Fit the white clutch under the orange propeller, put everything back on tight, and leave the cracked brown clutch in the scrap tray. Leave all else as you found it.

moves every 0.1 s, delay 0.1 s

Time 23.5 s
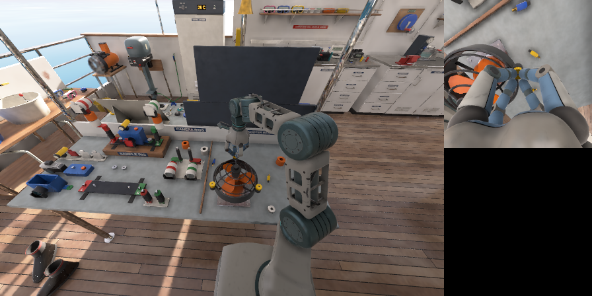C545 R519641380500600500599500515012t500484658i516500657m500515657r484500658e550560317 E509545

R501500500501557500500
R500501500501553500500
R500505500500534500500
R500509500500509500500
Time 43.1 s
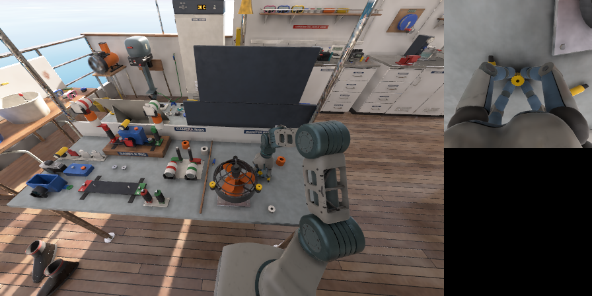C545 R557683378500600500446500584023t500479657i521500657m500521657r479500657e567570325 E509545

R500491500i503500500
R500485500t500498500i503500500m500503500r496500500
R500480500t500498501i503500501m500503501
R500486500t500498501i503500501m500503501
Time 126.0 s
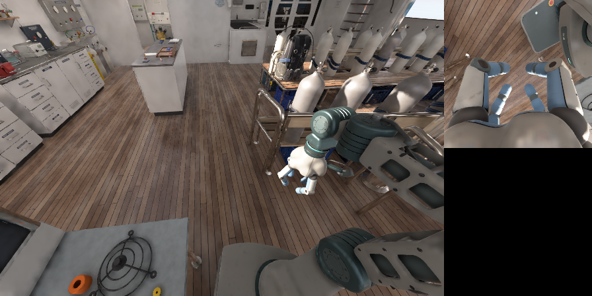C545 R568621325500600500401500489049t500466657i534500657m500534657r466500657e588554256 E509545

R499500500 B500500474
B500500480
B500500485
B500500491
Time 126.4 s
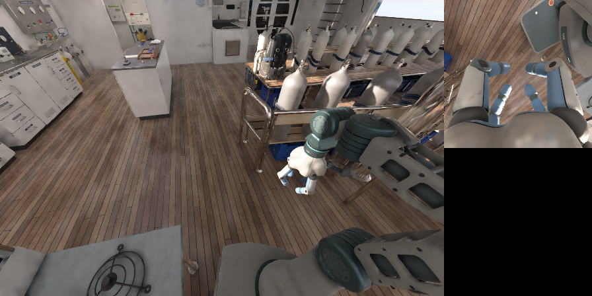C545 R568621325500600500401500489049t500466657i534500657m500534657r466500657e589554256 E509545

hold
hold
B500500500
B501500501
B505500505
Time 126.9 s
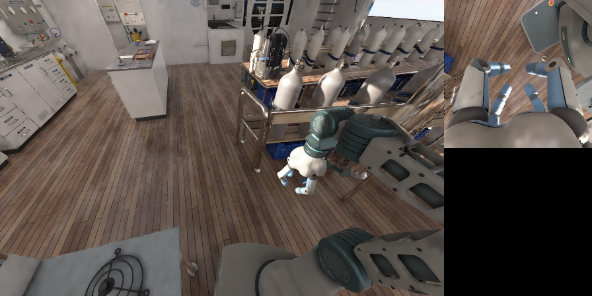C545 R568621325500600500401500489049t500466657i534500657m500534657r466500657e589554256 E509545

B510500510
B515500515
B520500519
B525501524
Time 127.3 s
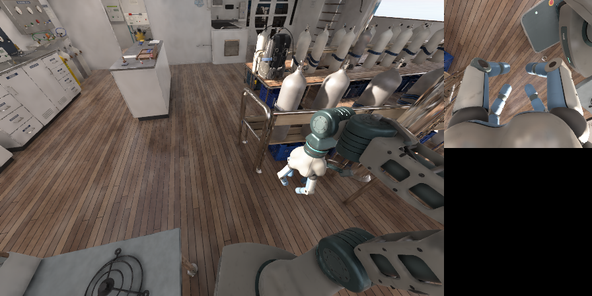C545 R568621325500600500401500489049t500466657i534500657m500534657r466500657e589554256 E509545

B530501529
B534501532
B538501535
B543502540
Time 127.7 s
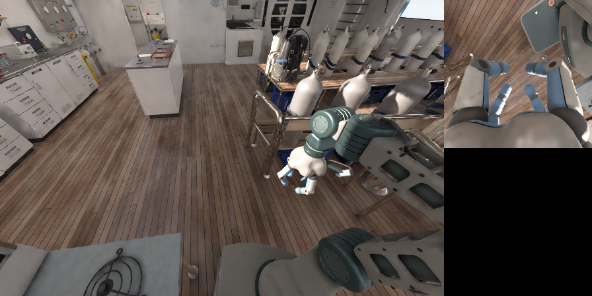C545 R568621325500600500401500489049t500466657i534500657m500534657r466500657e589554256 E509545

R499500501 B547502544
B551502547
B554502549
B557503554
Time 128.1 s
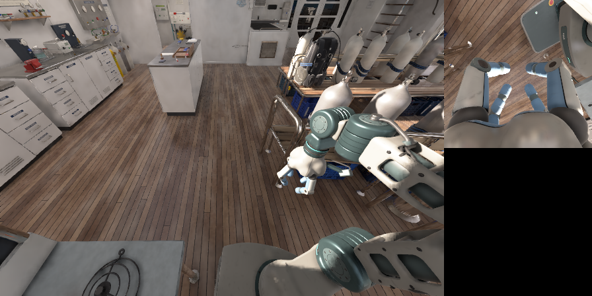C545 R568621325500600500401500489049t500466657i534500657m500534657r466500657e588554256 E509545

B560503557
B563504559
B566504560
B568504562
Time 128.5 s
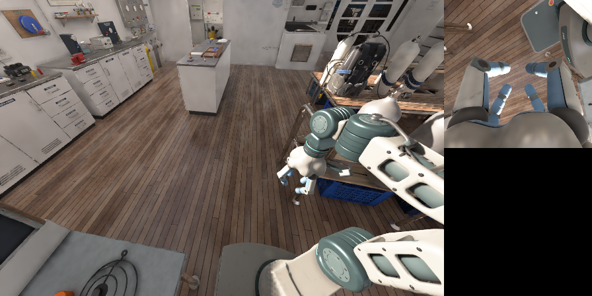C545 R568621325500600500401500489049t500466657i534500657m500534657r466500657e588554256 E509545

B570504563
B571505566
B572505568
B573505567
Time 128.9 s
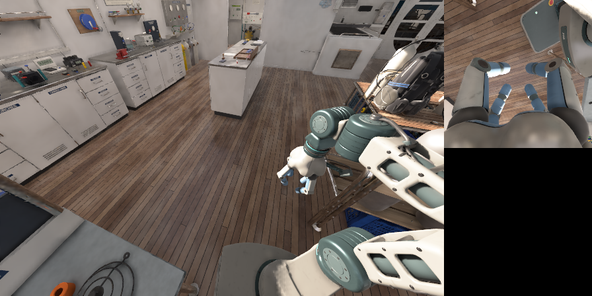C545 R568621325500600500401500489049t500466657i534500657m500534657r466500657e588554256 E509545

R499500500 B574505566
B574505567
B573505568
B573505567
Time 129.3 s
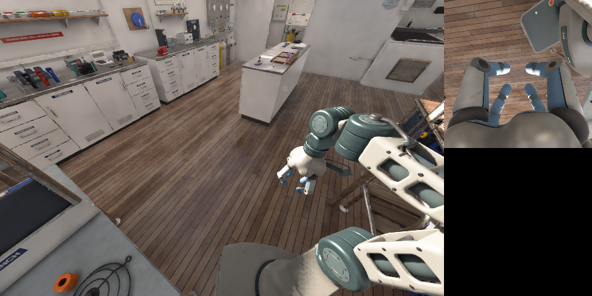C545 R568621325500600500401500489049t500466657i534500657m500534657r466500657e588554256 E509545

B572505566
B571505565
B569505564
B567505561
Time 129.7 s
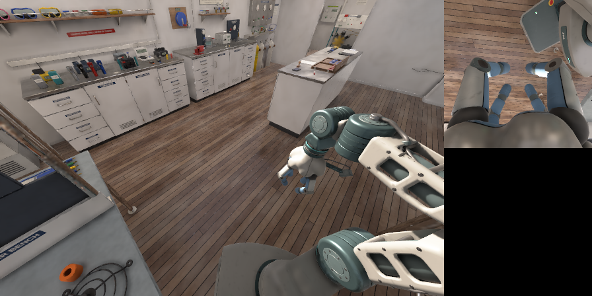C545 R568621325500600500401500489049t500466657i534500657m500534657r466500657e588554256 E509545

B565505559
B563504556
B560504553
B557503550
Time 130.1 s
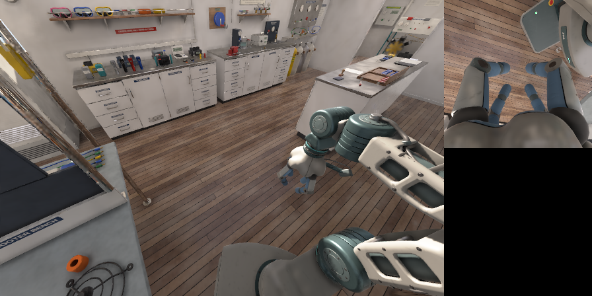C545 R568621325500600500401500489049t500466657i534500657m500534657r466500657e588554256 E509545

B554503547
B550503543
B546503540
B542502535
